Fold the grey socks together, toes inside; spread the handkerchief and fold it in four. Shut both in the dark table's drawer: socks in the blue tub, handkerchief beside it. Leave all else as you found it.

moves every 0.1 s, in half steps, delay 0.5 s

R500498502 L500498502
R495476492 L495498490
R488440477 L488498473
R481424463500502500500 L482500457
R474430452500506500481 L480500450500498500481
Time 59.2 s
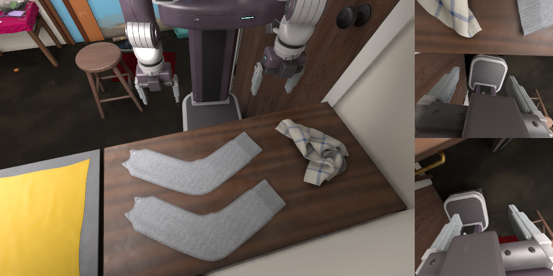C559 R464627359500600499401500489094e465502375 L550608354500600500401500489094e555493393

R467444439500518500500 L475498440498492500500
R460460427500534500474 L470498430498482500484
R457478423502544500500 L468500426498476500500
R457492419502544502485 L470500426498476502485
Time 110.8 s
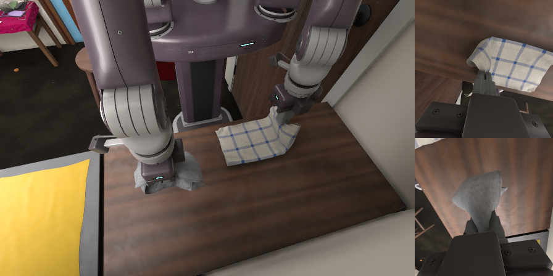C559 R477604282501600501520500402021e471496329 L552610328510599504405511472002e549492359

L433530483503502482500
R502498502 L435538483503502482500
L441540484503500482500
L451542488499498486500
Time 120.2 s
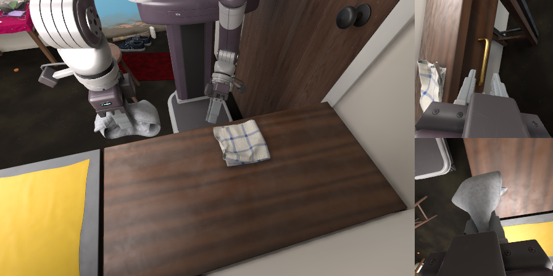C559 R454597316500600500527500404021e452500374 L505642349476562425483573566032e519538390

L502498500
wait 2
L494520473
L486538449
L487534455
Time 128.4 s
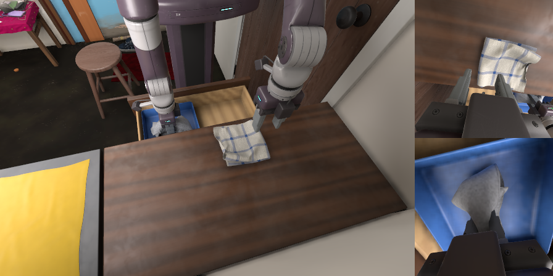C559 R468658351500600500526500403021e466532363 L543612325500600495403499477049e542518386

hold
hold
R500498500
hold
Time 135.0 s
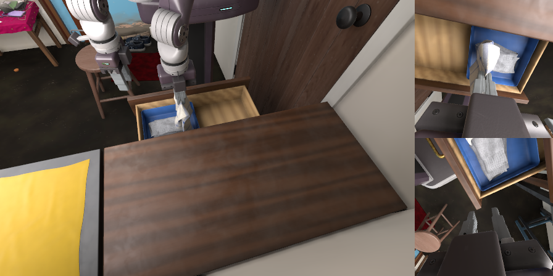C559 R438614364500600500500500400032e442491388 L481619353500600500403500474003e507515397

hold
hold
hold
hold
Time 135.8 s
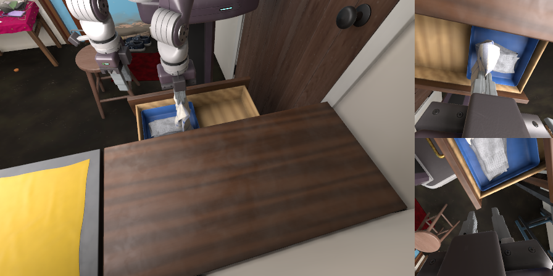C559 R438614364500600500500500400032e442491388 L481619353500600500403500474003e507515397

L565526517495500518500
L577532520494500522500
Re500500502 L575534520494500522500e556494480
L569538519494500520500
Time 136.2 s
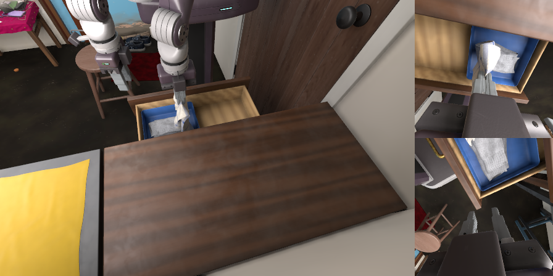C559 R438614364500600500500500400032e442491388 L481619353500600500403500474003e507515397

Re498500494 L565542519495500518500
L559544517495500518500
L555546516495500518500
L553548518495500518500
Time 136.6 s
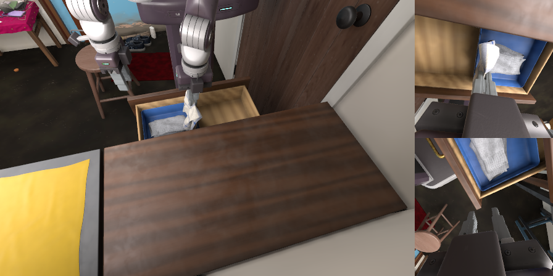C559 R438614364500600500500500400032e442491388 L494625356486599497404486475003e518512395

L551550518495500514500
L547552516495500508500
L545552513
L545550513
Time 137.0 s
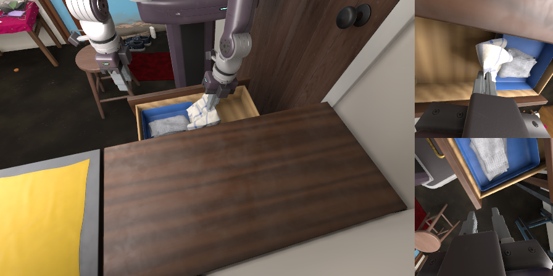C559 R438614363500600500500500400032e442491388 L508635359472596493408471475003e531519392

L545546513500500500500e533542490
L543536513e533532490
L539526513
L523514510
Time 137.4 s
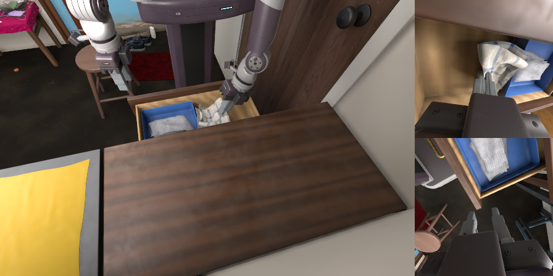C559 R438614364500600500500500400032e442491388 L519647363464593490410462476003e542531392

hold
hold
hold
L490492497500500500521
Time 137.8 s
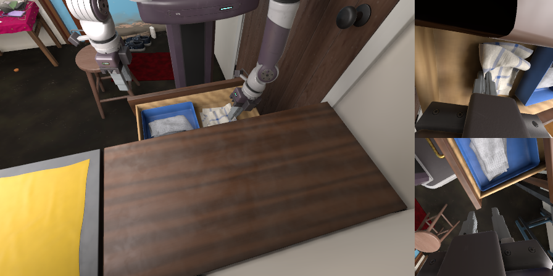C559 R438614364500600500500500400032e442491388 L529657365463593490411462476003e549538391

L482488497
L488484499
L502478502
L508448503
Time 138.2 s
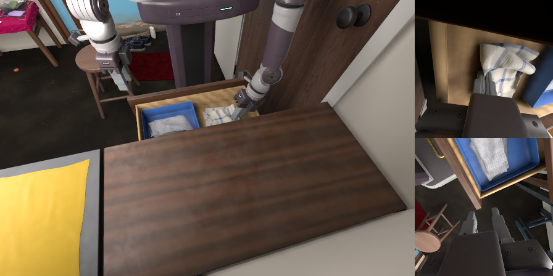C559 R438614364500600500500500400032e442491388 L530658366464593490410463476003e550539391

R504498504 L508420503500500500503
R517504515498502500500 L508422505500500496500
R534512527 L507436509503500492505
R553518540496500502500 L507450509503500488500
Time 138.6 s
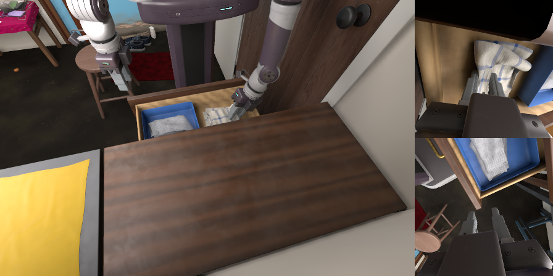C559 R438614364500600500500500400032e442491388 L528655365464593490410463476024e548535391

R566524551494498500500 L509462509505500484504
R572526554494494498500 L509468511505500482500
R572526556496492498500e561518487 L509468511505500482505e488478501
R572524558496490498500 L509468511505500482500
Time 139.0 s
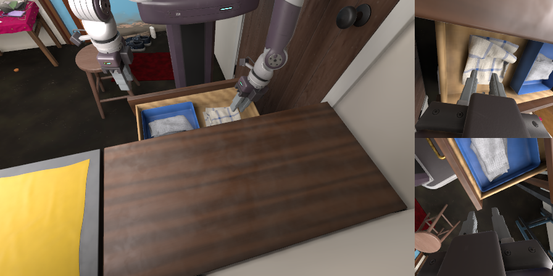C559 R440615366500600500499500400032e444492388 L530640366466594490410465476031e548520395

R572526556494486498500 L507466513505500482505
R572528556496482496500 L507466513505500484500
R572526556496478494500 L509468513505500484504
R572526556497476492500 L509468513505502482500
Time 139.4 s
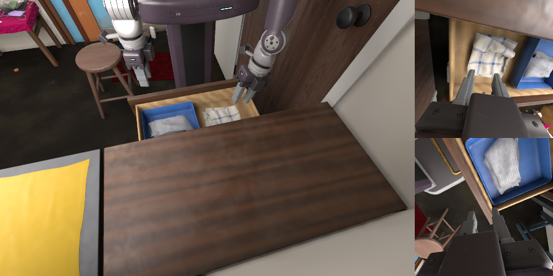C559 R455621376500600496502496400032e456495387 L532632368478597493406477474040e544511397

R568524553499478492500 L507470511505502484500
R542514533500486496500 L506480506503500490500
R515504513
hold
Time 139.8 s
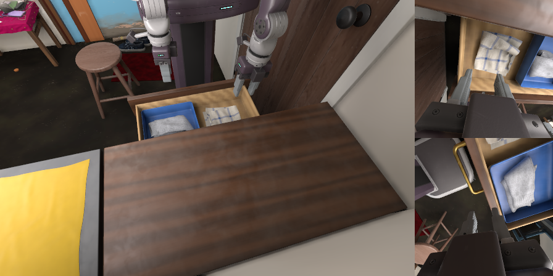C559 R471627388502600493513493401032e475501389 L534625370490599497404490474050e540503398

R500498500500500498500
hold
hold
R502542498496500498500
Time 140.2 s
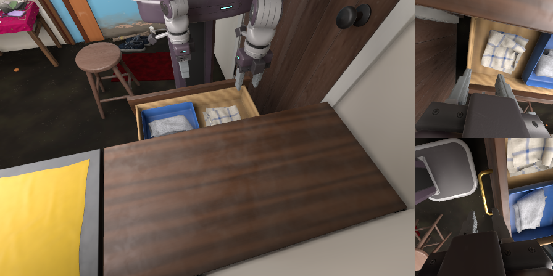C559 R483631397506600492526491404032e487505394 L536620372500600499403499474050e537499400

R504582494494500496500
R504580494494500494500
R504562496494500494500
R504550496494498496500e515564485
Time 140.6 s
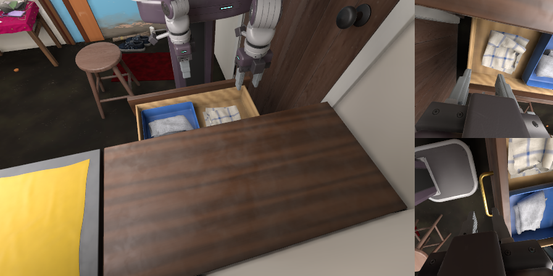C559 R483631397507600492526491404032e486505394 L536620371500600500403500474050e537499400

R504540498494498496500e515554485
R502522500496500496500e507532492
R500506500
R498498500498500500500
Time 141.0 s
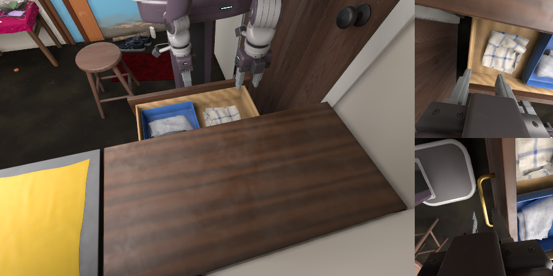C559 R484646395510599489525487404032e492525387 L536620371500600500403500474050e537499400

R500498502498500500484
hold
hold
hold
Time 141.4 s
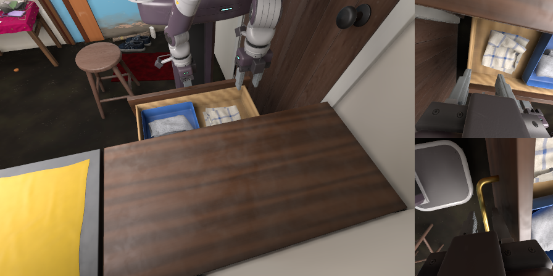C559 R485653395513598486526483405032e493532385 L536620371500600500403500474050e537500401

R498498500500500500484
hold
R498500504
hold
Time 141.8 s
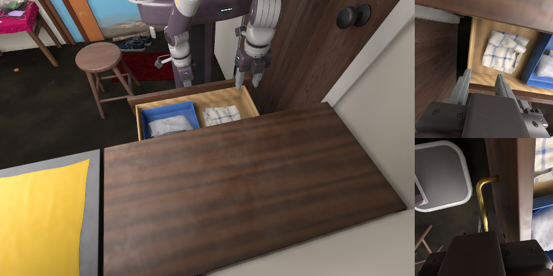C559 R485653395513598486526483405016e494532386 L536620371500600500403500474050e537500401

hold
hold
Le501498492
R500500496498498500500
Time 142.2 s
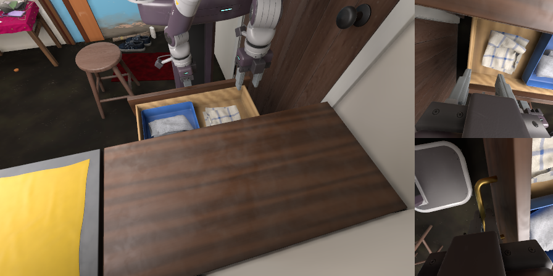C559 R485653395513598485525483405010e493532386 L536620371500600500403500474050e537500401

R508500469488498493500
R517500439475498484500
R522498421467496481500 L498498500
R524498420467494483500
R525498414465496485500
R527498410465496485500
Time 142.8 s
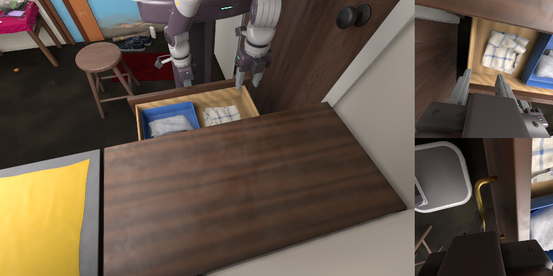C559 R485653394514598485525482405010e493533385 L536620372500600500403500474050e537499400

R527498410465496487500
R527498410465496487500
R527496410467496489500
R527496410471498492500
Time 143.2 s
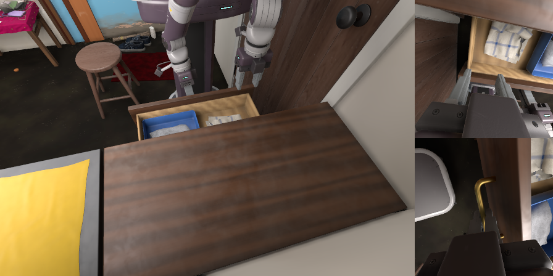C559 R489653379525590464523459412010e487537381 L536620372500600499403500474050e537499400

R527496410473498492500
R527496414474498494500
R521496429482500497500
R519496441490500499500
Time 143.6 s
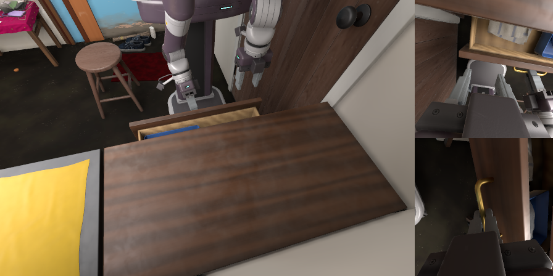C559 R494653361533576444519437425010e484543377 L536620372500600499403500474050e537499400

R518496449
R515496455496502502500
R510496471
hold
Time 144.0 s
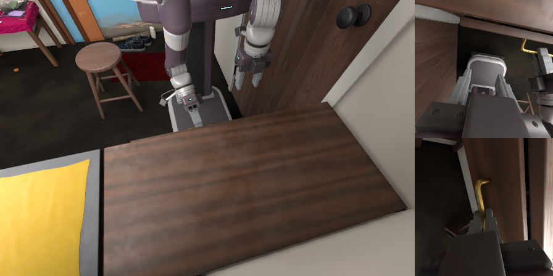C559 R498652343537564432517424437010e481548374 L535620372500600499403500474050e537499400

hold
hold
hold
hold
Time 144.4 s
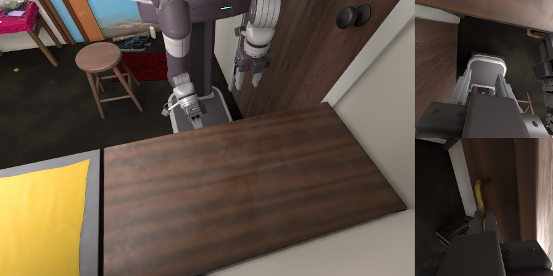C559 R501652334536563431516423439010e481548373 L535620372500600499403500474050e537499400

hold
R505496490496500500510
R502496494496500500522
R502498498
R495496512
R481470535
R472444556502500502500
R474438556514502505500
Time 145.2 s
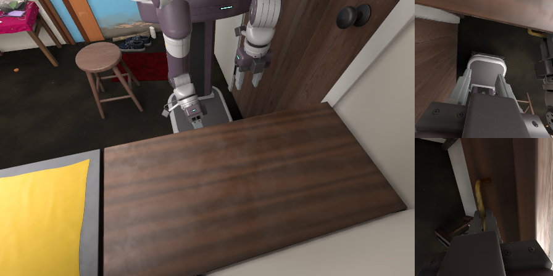C559 R501652333536562430516422439024e481548373 L536620372500600500403500474050e537499400

R478440548523502510500
R483440545529502512500
R483436545533504513500
R483436543533504513500
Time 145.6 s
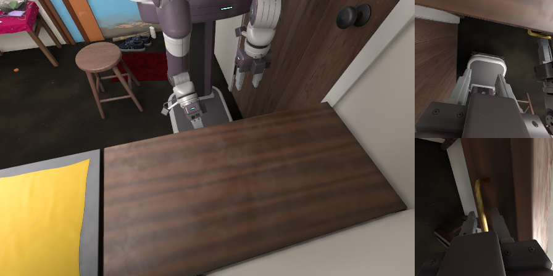C559 R498648338536562430516422439032e480542374 L536620371500600500403500474050e537499400

R483438541529502512500
R490462527517502507500
R497488510
hold
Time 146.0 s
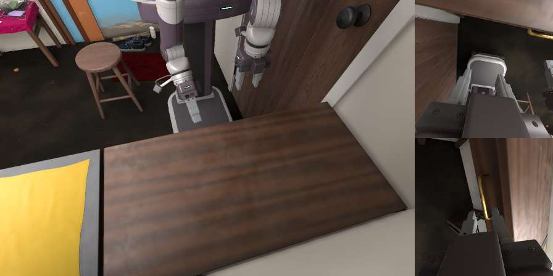C559 R494635349530576442520436426032e478519380 L536620371500600500403500474050e537499400

R500498502502500500500
hold
hold
hold
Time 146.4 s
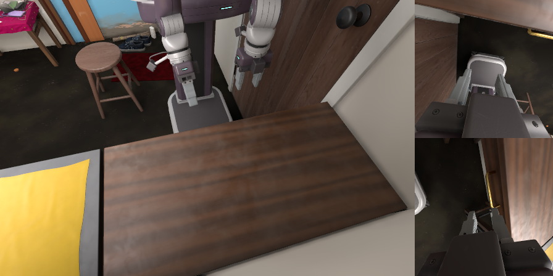C559 R491625356523586455522450416032e476506386 L535620372500600500403500474050e537499400

hold
hold
hold
hold
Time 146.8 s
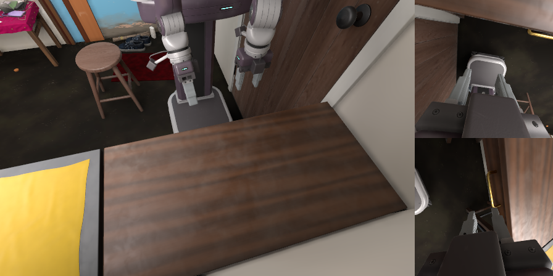C559 R491625356523587456522451416032e475506386 L536620372500600500403500474050e537499400

hold
hold
hold
hold
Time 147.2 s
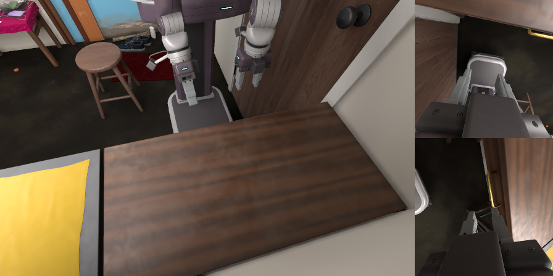C559 R491625356523587456522451416032e475506386 L536620372500600500403500474050e537499400

hold
hold
hold
hold
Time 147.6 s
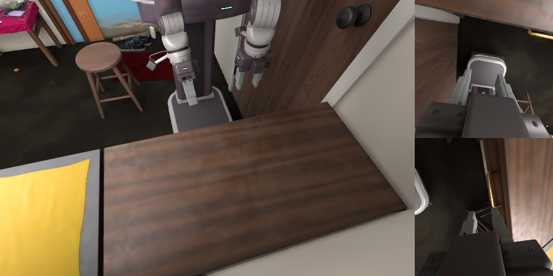C559 R491625356523587456522451416032e475506386 L536620372500600500403500474050e537499400

done
